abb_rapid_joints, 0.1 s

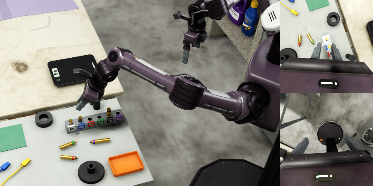R joints 148 4 -102 90 -84 57 173, 373 46 273, 0 0 -100, 0 -100 0, 110. L joints -44 137 37 76 -61 13 144, 651 435 158, 44 20 -88, 42 -91 0, 30. Torso joints 571. Camera -92 1462 1450, 31 -65 -70, -87 -48 6
T_ROB_R: MoveAbsJ [147.7,3.7,-102.2,89.9,-83.8,57.4,172.9], vmax, fine, tool0;
T_ROB_R: g_MoveTo 110.0;
T_ROB_L: MoveAbsJ [-43.8,136.8,37.1,76.1,-61.1,12.5,143.6], vmax, fine, tool0;
T_ROB_L: g_MoveTo 29.9;
Set_torso [570.8];

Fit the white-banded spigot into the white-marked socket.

Stop;
